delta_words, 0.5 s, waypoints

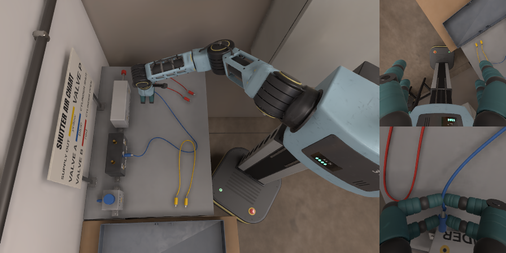R -125 959 530, 4 97 22, -2 22 -98, 0, tips 19 -5 107, 19 7 106, -19 11 106, -19 -12 106. L 251 481 -128, 0 100 0, -83 0 56, 112, tips 19 66 131, 19 -66 131, -19 -66 131, -19 66 131. Base. Camera 1847, 6 93 36, 100 -6 0

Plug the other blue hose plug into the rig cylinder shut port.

R left 22 up 4 away 3 tipaway 7 ccw 5t500513489i500481482m500481482r500519483 L left 1 tipaway 0 B500500500
